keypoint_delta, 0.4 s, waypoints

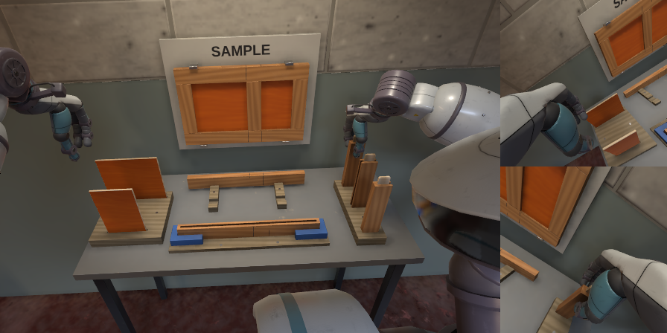R 307 527 812, 0 100 0, -5 0 100, 36, tips 22 30 153, 30 86 154, 6 86 154. L -419 391 629, 0 100 -1, 4 -1 -100, 37, tips 22 -29 154, 30 -86 155, 6 -86 154. Base. Camera 705, -1 59 81, 100 3 0

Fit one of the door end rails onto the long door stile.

R500503500500501512501500488t500506500i500492500m500492500 L500500500500500495500500504t500500500i500499500m500500500 B500500500
